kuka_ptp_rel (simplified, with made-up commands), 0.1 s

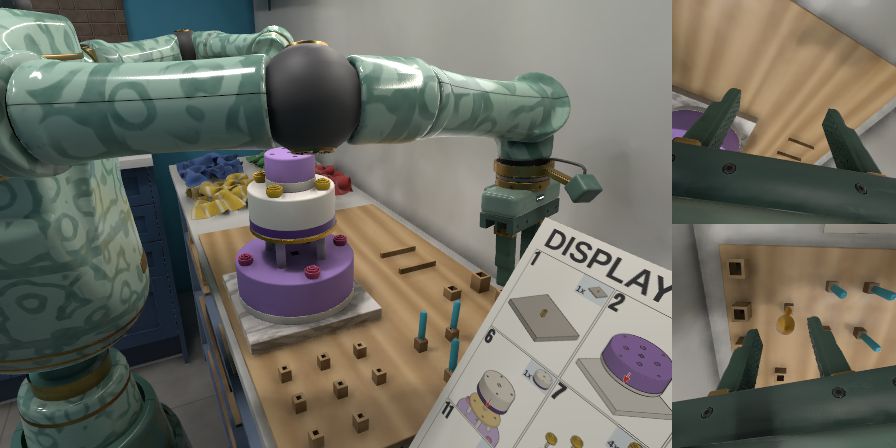R joints 102 24 -111 43 -108 96 -122, 649 -310 133, 4 -10 -99, -94 -35 -1, 45. L joints 106 52 -95 113 -110 96 -38, 451 195 193, 5 -18 -98, 94 34 -1, 80. Torso joints 341. Base. Camera 256 -721 431, 29 87 -40, 95 -32 -1

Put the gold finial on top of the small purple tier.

R: PTP_REL {A1 -1.00, A2 -0.04, A3 0.21, A4 0.01, A5 -0.03, A6 -1.07, A7 0.69}
L: PTP_REL {A1 0.01, A2 0.04, A3 0.01, A4 0.07, A5 0.00, A6 0.00, A7 0.02}
